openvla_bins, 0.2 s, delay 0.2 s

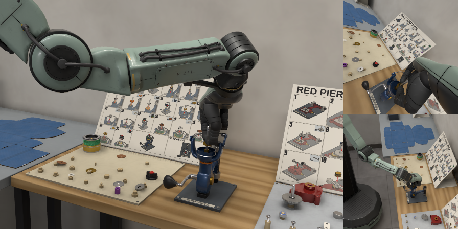R 91 71 928, -5 97 23, -8 -24 97, 4, tips 22 40 128, 24 72 131, 8 53 78, -13 51 69. Base. Camera 440, 5 -97 -25

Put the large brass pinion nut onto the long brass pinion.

128 128 128 128 128 128 11 128 127 128 128 130 128 128 128 128 128 128 128 128 128 128
